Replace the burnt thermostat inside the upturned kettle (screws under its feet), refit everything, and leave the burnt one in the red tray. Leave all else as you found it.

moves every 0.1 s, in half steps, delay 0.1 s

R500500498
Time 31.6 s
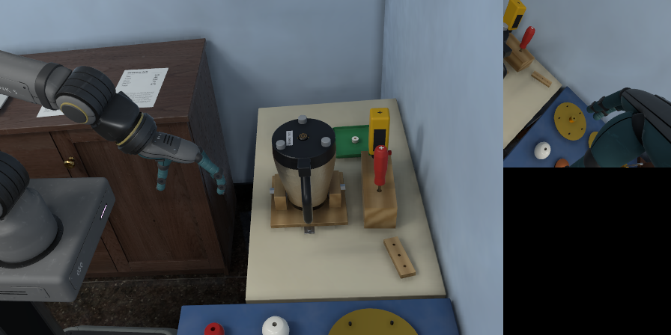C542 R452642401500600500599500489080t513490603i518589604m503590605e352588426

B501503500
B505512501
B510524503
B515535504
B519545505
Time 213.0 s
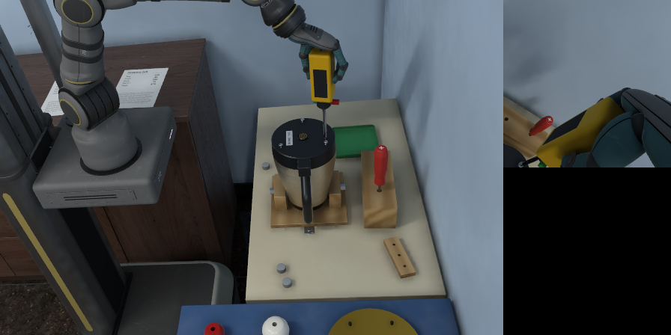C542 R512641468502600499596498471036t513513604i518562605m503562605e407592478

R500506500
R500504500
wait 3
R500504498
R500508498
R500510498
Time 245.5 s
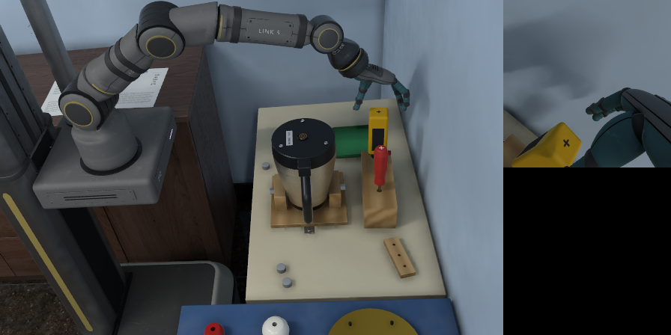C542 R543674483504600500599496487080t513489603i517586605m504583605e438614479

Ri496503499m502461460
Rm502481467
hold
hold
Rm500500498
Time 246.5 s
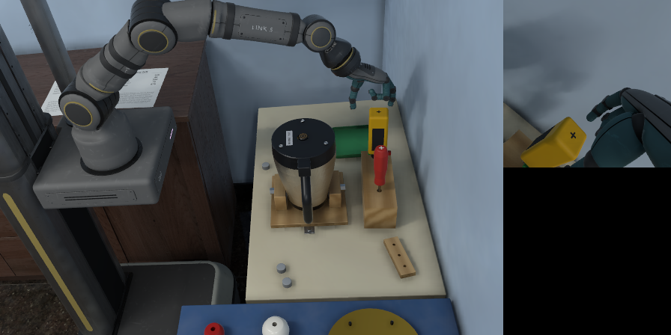C542 R538673485504600500599496487043t513500603i513574600m505537562e435610479

R370506548501518504500t500510489i501490494
R365514551501526504500t501511493i501490497
R365524551501530504500t501510497i500498499
R367534550501532504500t500504499i500497500
R372548548501534504500t500503500i500498500
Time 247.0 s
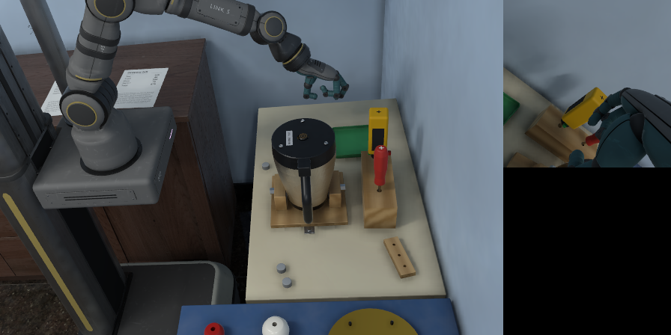C542 R512675495503600499597497474021t514516590i514563592m505537562e417596488

R378562545501534504500
R389580541501526504500
R402598536499516504500i501497499
R418614528500508502500t500499500i500500499
R431626524t500501500i500501500
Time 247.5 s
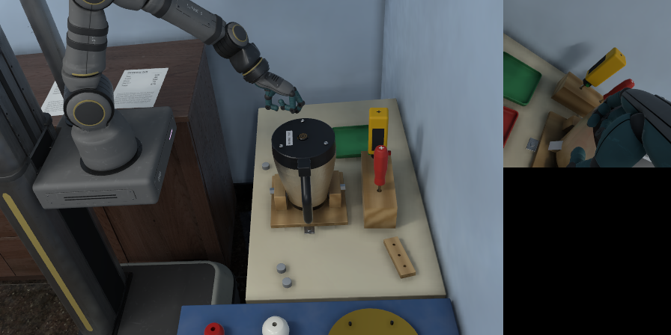C542 R490690504500600500590499457018t514518591i514559591m505537562e408592494

R443632522502502500500t500501500e564532538
R450634520
R454628516
R461616513
R470596511
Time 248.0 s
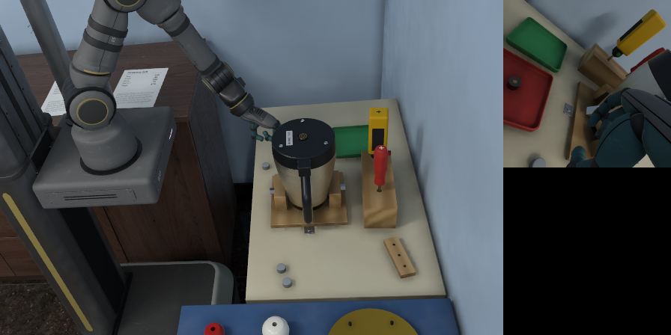C542 R478716508500600500590500456018t514519591i514561591m505537562e419598502

R480572509
R491544505
R496520501
hold
hold
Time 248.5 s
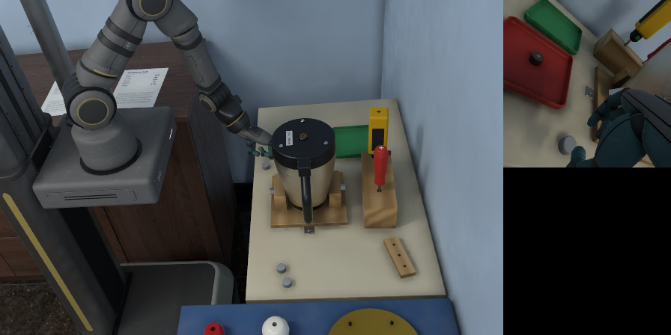C542 R475727510500600500590500456018t514519591i514561591m505537562e429606506

hold
R500516498
R499530496
R499538496
R499534496
R500530498
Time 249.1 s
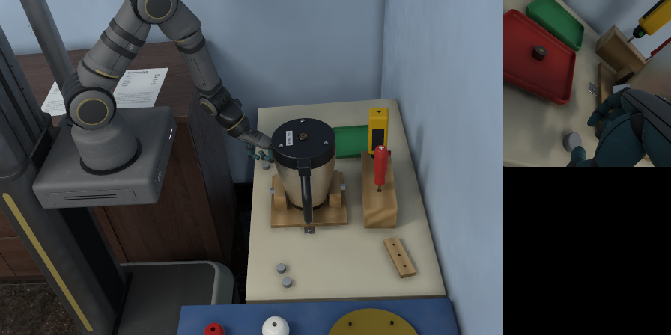C542 R475731510500600500590500456018t514519591i514561591m505537562e431609506

R500526498
R500518498
hold
hold
hold
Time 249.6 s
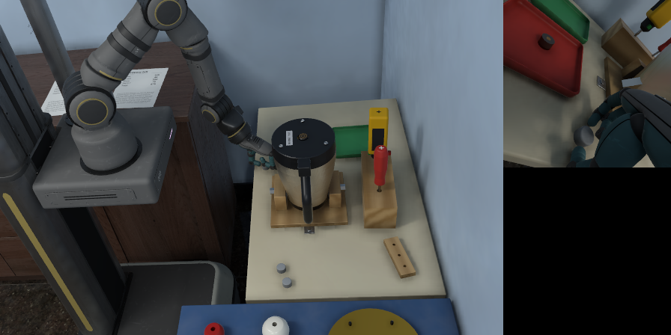C542 R475736510500600500590500456018t514519591i514561591m505537562e435613507

hold
Rt501505500i501495500
hold
Ri500495500
Ri500495500
Rt500501500i500495500
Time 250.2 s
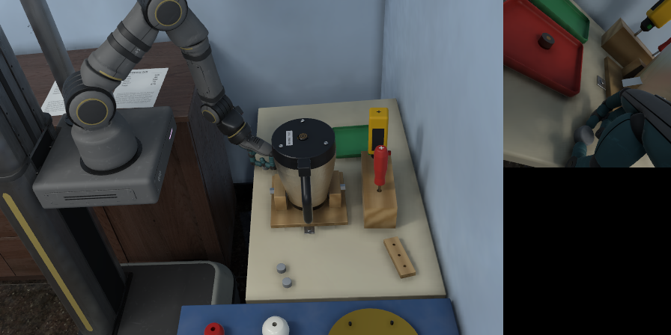C542 R475736509500600500590500456010t514523591i515555591m505537562e435613507

Rt500502500i501495500
Rt500499499i500499499
Rt500503498i500497498m500500498
Rt501506497i501495497m500500497
Ri501494497
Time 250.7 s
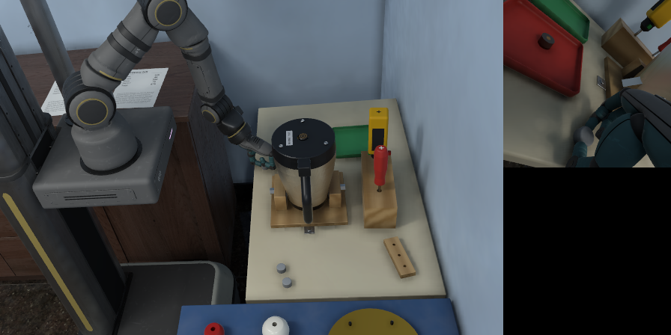C542 R475736509500600500590500456008t514524590i515552591m505537561e435613507

Rt501507498i501493498m500500497
Ri501492497
R500496500t500507497m500500497
R500490500t500508497
R500482500
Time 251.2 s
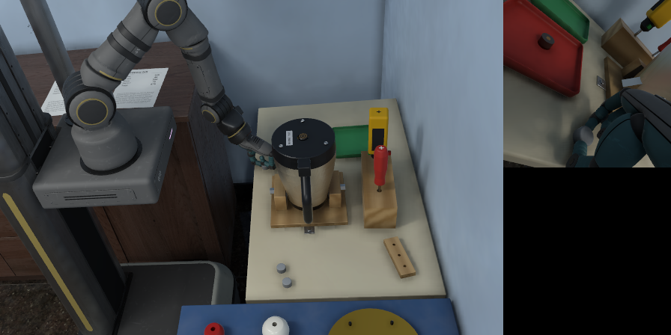C542 R475735510500600500590500456007t515524590i515552592m505537557e435613507

R500474498m500500498
R500474498
hold
Rt501508497m500500498
R500496498
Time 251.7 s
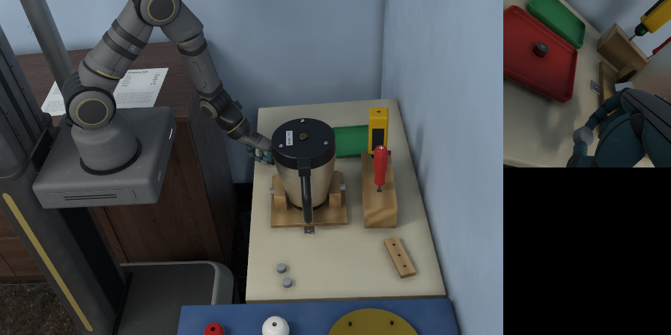C542 R475732510500600500590500456007t514524591i515552592m505537555e432610506

hold
hold
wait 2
R505472497
R507444493
R512408490
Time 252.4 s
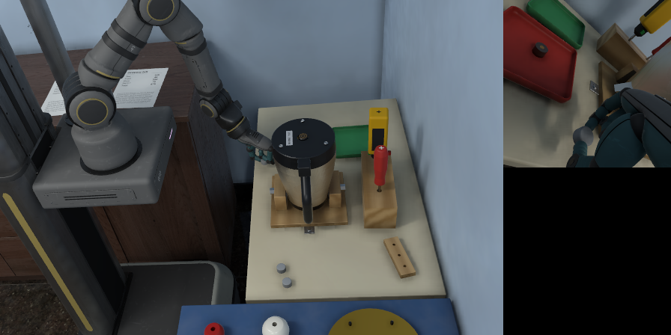C542 R475730509500600500590500456007t514524591i515552592m505537553e430607505

R514386488
R519370485
R521362483
R526362480
R530364477500498502500
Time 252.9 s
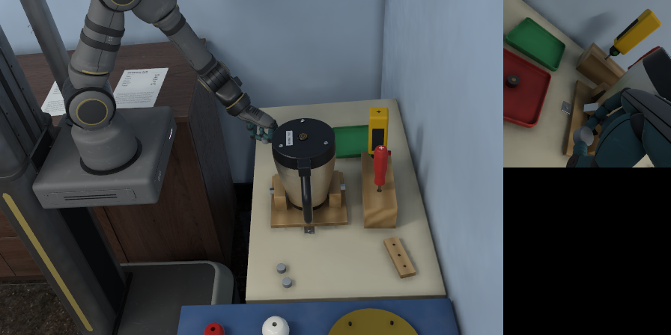C542 R478709507500600500590500456007t514524591i515552592m505537553e416596499

R535378474500490502500
R538396470500480502500
R544416467500466502500
R549432462500458500500
R556444457500452500500
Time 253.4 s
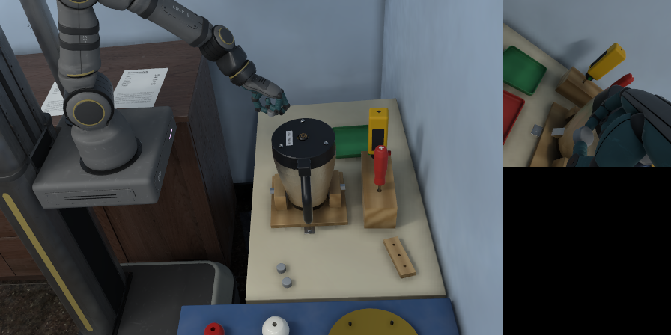C542 R485686502500600500593501464007t514524591i515552592m505537553e401589492

R564454450500452498500
R568476449498460498500
R565500453498472498500
R551524462
R535534474500492500500
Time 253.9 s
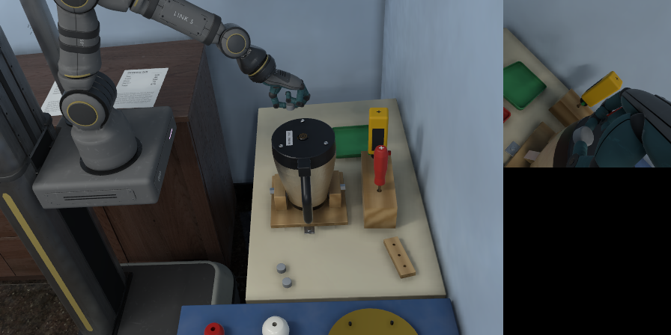C542 R497678493500600500600500491007t514524591i515552592m505537553e404590488

R517528485
R507516493
hold
hold
hold
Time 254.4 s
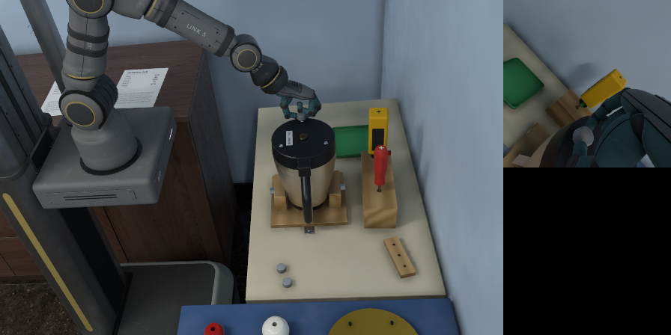C542 R501683490500600500600500495007t514524591i515552592m505537553e410592487

R500504498
R502508498
R502512498
R502512498
hold
hold
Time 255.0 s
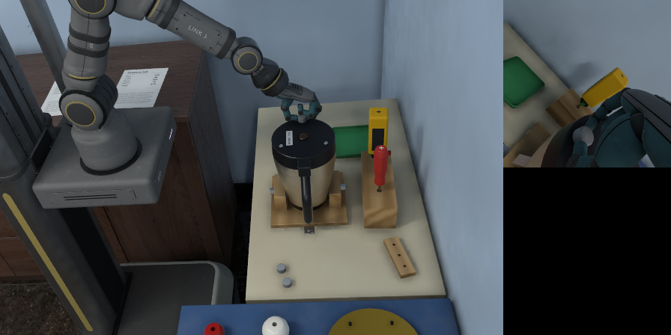C542 R501684490500600500600500495007t514524591i515552592m505537553e411592487

hold
Rt501506498i501494498m500501500
Rt500502499i500498499m500501500
Rt500499500i500501500m500499500
Rt500498500m500499500
Rt500498500i500502500
Rt500497500i500502500
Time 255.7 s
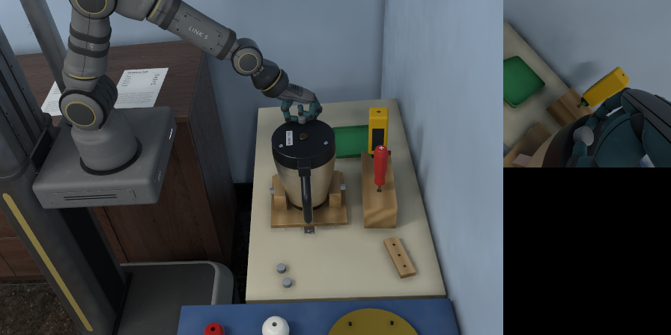C542 R501685490500600500600500495009t514523591i515553592m505537553e411593487

Rt499494500i499507500m500500501
Rt499496500m500500505
Rm500500507
Rm500499506
Rm500500504
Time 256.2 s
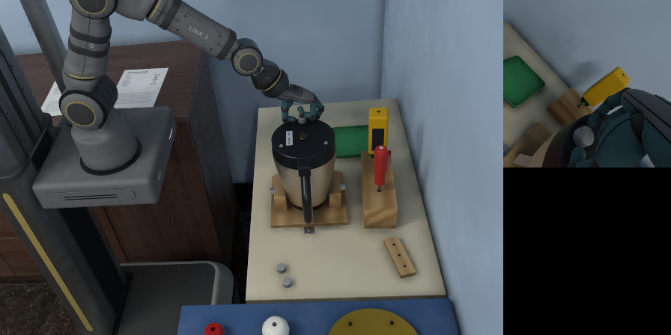C542 R501685490500600500600500495018t514518591i514560592m505536559e411593487

R500494498
R500486498m500501502
R500476500
R499470496
R496464475
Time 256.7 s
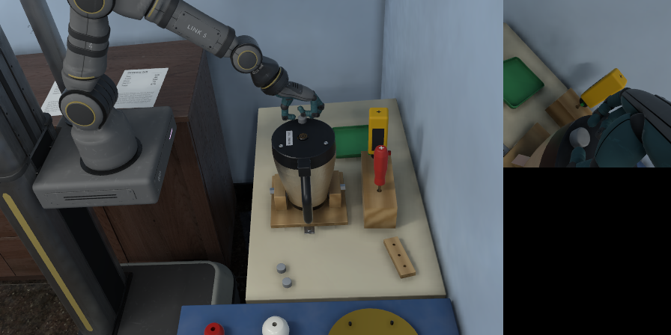C542 R501683490500600500600500495018t514518591i514560592m505537562e410592486

R489462445
R483462414
R477466388
R472480369
R472498361
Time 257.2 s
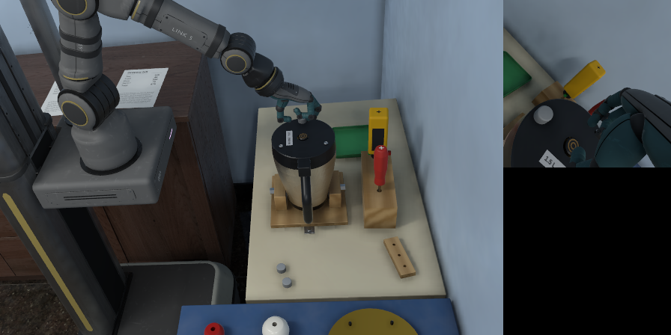C542 R498676476500600500600500495018t514518591i514560592m505537562e405591483

R470518359
R472536361
R471552363
R472564369
R473578375
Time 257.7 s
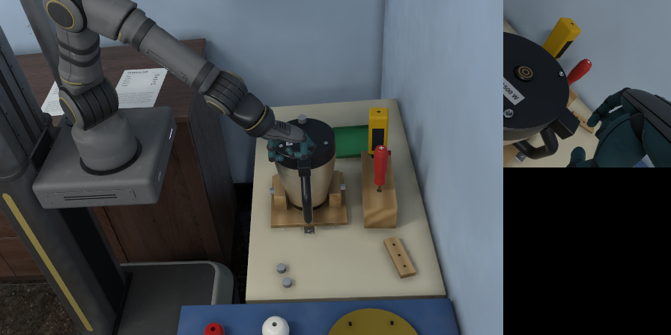C542 R492681449500600500600500495018t514518591i514560592m505537562e404592474

R476588386
R478602397
R482612409
R483622422
R486628432
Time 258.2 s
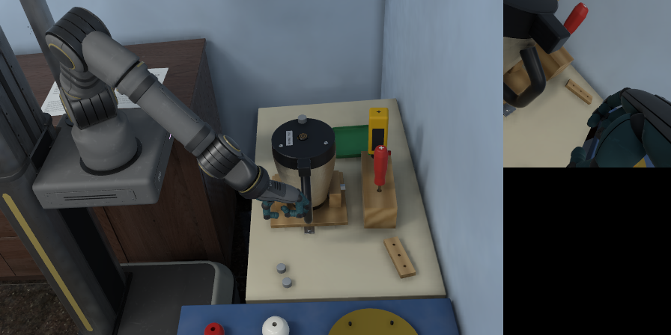C542 R487700427500600500600500495018t514518591i514561592m505537562e408601455

R486626441
R489618449
R493598460
R495576473
R497548485
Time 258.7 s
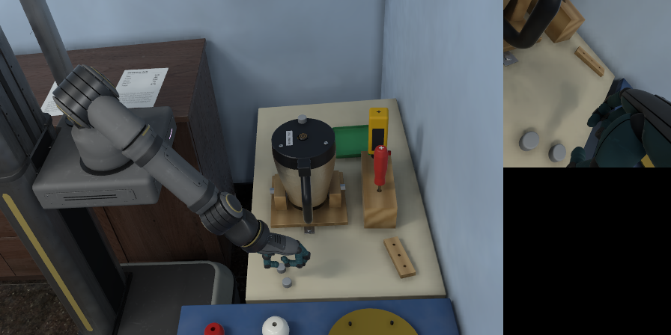C542 R485723416500600500600500495018t514518591i514561592m505537562e409619438

hold
hold
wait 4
R502498502
hold
hold
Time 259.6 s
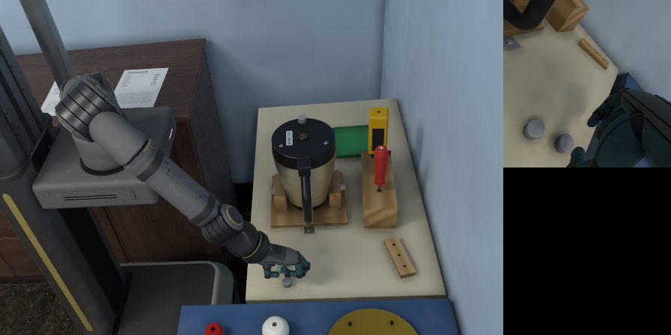C542 R484728415500600500600500495018t514518591i514561592m505537562e409624434

R499514504
R499530506
R497538506
R499536504
R500530502
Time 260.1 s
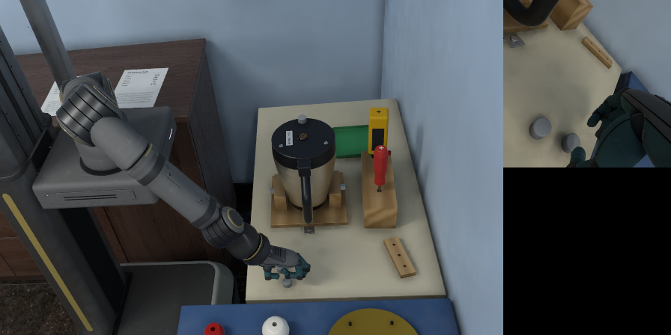C542 R484731416500600500600500495018t514518591i514561592m505537562e409626433

R500526502
R500518500
hold
hold
hold
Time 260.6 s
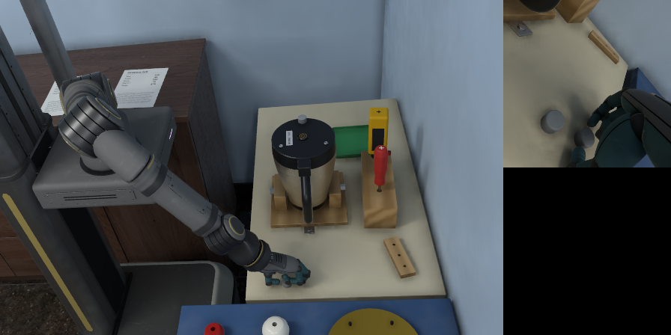C542 R484736416500600500600500495018t514518591i514561592m505537562e409630431

hold
Rt501505500i501495500
hold
Ri501495500
Rt500502500i500495500
Rt500502500i500495500
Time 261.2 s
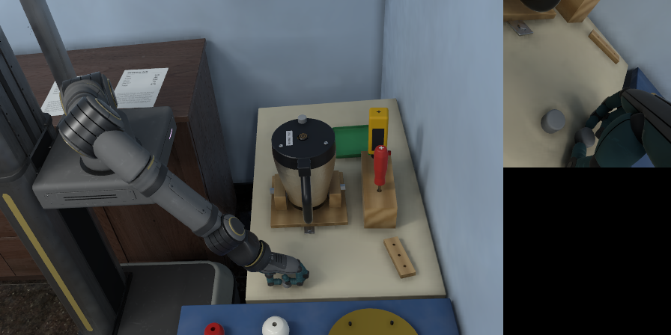C542 R484736416500600500600500495011t514522591i515555592m505537562e409630431

Rt500502500i500495500
Rt500499499i500499499
Rt500502498i501497497m500500498
Rt500506497i501494496m500500497
Rt501507497
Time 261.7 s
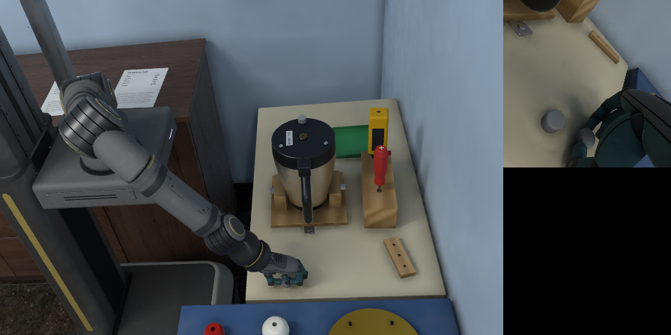C542 R484736416500600500600500495008t514523590i515552591m506537561e409630431

Rt501507498i501492498m500500497
hold
R500496500i502492496m500500497
R500490500
R500482500
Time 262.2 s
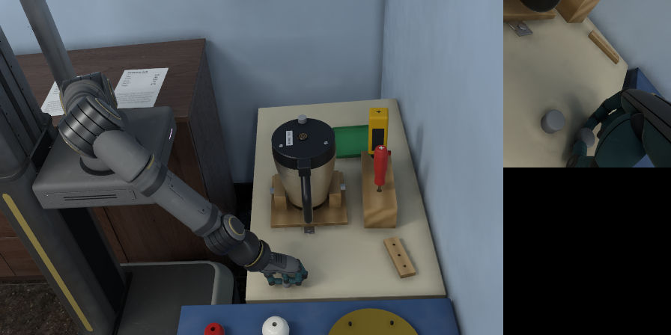C542 R484735416500600500600500495008t515524591i516552592m506537557e409630431

R500474500m500500498
R500474500
hold
R500490500m500500498
hold
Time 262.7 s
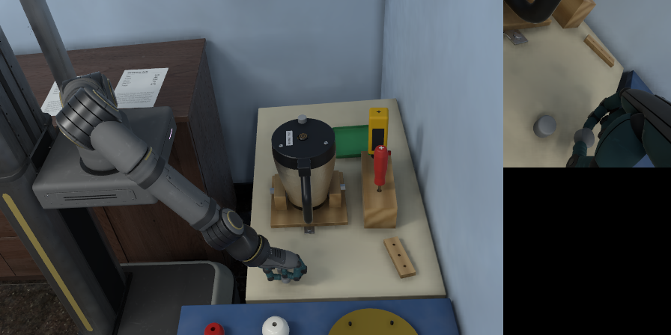C542 R484732416500600500600500495008t515524591i516552592m506537555e408627433

hold
hold
R506474511
R512444522
R520410536e513422555
R524388547e515408574
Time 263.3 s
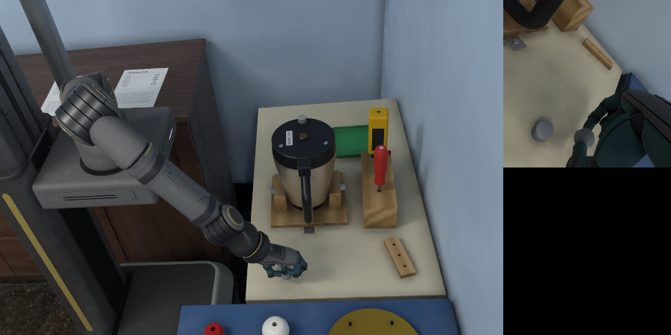C542 R485728417500600500600500495008t515524591i516552592m506537553e409624434

R531376556e517404590
R534372563e515408600
R538374570
R541378576
R544384585
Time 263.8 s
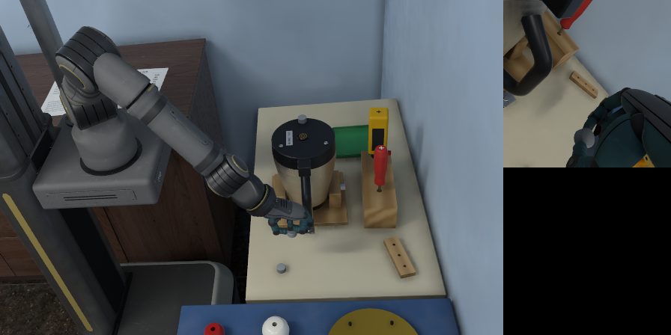C542 R491705428500600500600500495008t515524591i516552592m506537553e412606451

R547388590
R548394594
R552400599
R555416605
R557436612
